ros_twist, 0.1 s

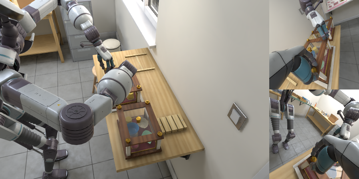R 584 -120 168, 2 1 -100, -49 87 0, 24, tips 21 35 153, 34 80 154, 9 80 154. L 577 112 168, -2 0 -100, -66 75 1, 23, tips 22 -36 153, 34 -80 154, 9 -80 154. Base. Camera 474 -1040 1067, 19 69 -70, 97 -25 1

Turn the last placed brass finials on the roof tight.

right_twist: {linear: {x: -0.002, y: 0.000, z: -0.005}, angular: {x: -0.01, y: -0.06, z: 1.26}}
right_gripper: {position: 0.024}
right_thumb: {thumb_x: 0.000, thumb_y: 0.000, thumb_z: 0.000}
right_index: {index_x: 0.000, index_y: 0.003, index_z: 0.011}
right_middle: {middle_x: 0.000, middle_y: 0.010, middle_z: 0.011}
left_twist: {linear: {x: 0.008, y: -0.006, z: -0.003}, angular: {x: -0.03, y: 0.04, z: 1.25}}
left_gripper: {position: 0.023}
left_thumb: {thumb_x: 0.000, thumb_y: 0.000, thumb_z: 0.000}
left_index: {index_x: 0.000, index_y: 0.000, index_z: 0.000}
left_middle: {middle_x: 0.000, middle_y: 0.000, middle_z: 0.000}
cmd_vel: {linear: {x: 0.000, y: 0.000}, angular: {z: 0.00}}
